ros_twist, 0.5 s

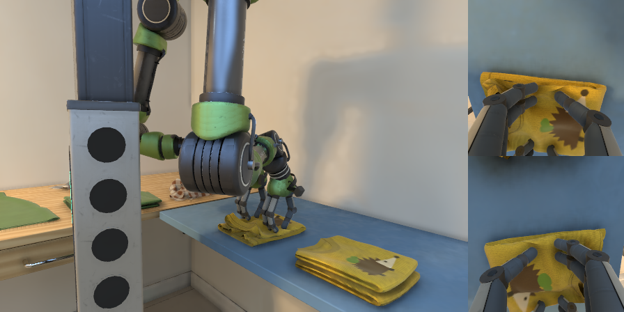R 338 -28 836, -7 -1 -100, -99 -11 7, 26, tips 0 -22 145, 12 21 147, -12 21 147. L 325 96 836, -7 -1 -100, 99 11 -7, 25, tips 0 22 146, 12 -21 147, -12 -21 147. Base. Camera -178 -701 1133, 48 87 -12, 88 -48 2

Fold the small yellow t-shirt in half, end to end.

right_twist: {linear: {x: 0.000, y: 0.000, z: -0.007}, angular: {x: 0.00, y: 0.00, z: 0.00}}
right_gripper: {position: 0.026}
right_thumb: {thumb_x: 0.000, thumb_y: 0.000, thumb_z: 0.000}
right_index: {index_x: 0.000, index_y: 0.000, index_z: 0.000}
right_middle: {middle_x: 0.000, middle_y: 0.000, middle_z: 0.000}
left_twist: {linear: {x: 0.000, y: 0.000, z: -0.008}, angular: {x: 0.00, y: 0.00, z: 0.00}}
left_gripper: {position: 0.025}
left_thumb: {thumb_x: 0.000, thumb_y: 0.000, thumb_z: 0.000}
left_index: {index_x: 0.000, index_y: 0.000, index_z: 0.000}
left_middle: {middle_x: 0.000, middle_y: 0.000, middle_z: 0.000}
cmd_vel: {linear: {x: 0.000, y: 0.000}, angular: {z: 0.000}}
